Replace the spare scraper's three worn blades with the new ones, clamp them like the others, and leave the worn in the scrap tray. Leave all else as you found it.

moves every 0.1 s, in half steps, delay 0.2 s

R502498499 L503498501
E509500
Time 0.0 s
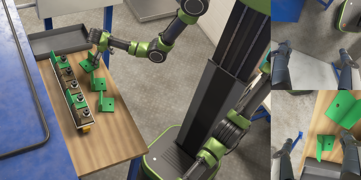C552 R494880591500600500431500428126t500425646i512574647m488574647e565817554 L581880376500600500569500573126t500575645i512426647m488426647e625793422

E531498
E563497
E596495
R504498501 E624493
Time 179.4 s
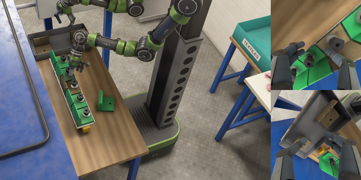C552 R434862642500600500595500469048t500467646i512532647m488532647e535821645 L457876554500600499459499409054t500533645i512462647m488462646e548814552

L511494446
L498492464t500499500
L495496482t500497500
hold
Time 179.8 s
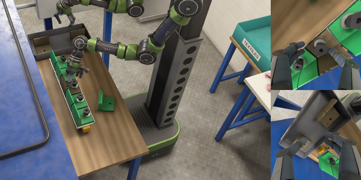C552 R434861641500600500595500469048t500467646i512532647m488532647e535821645 L458876544500600500459500409064t500543645i512462647m488462646e551815548

L499500497
hold
Lt500499500
hold
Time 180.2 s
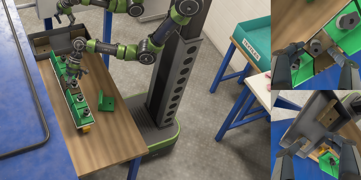C552 R434862641500600500595500469048t500467646i512532647m488532647e535821645 L457876542500600500459500409061t500540645i512462647m488462646e550815548

hold
hold
hold
L503498499t500495500i500505500m500505500
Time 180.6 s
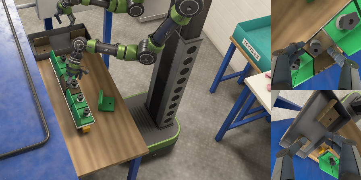C552 R434862641500600500595500469048t500467646i512532647m488532647e535821645 L457876542500600500459500409060t500540645i512462647m488462646e550815548

hold
Lt500495500i500505500
Lt500495500i500505500m500505500
Lt500495500i500505500
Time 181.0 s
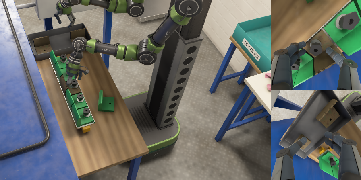C552 R434862641500600500595500469048t500467646i512532647m488532647e535821645 L457876542500600500459500409053t500536645i512466647m488466646e550815548

Lt500495500i500505500m500504500
Lt500495500i500505500m500504500
Lt500495500i500505500m500504500
Lt500495500i500505500m500504500
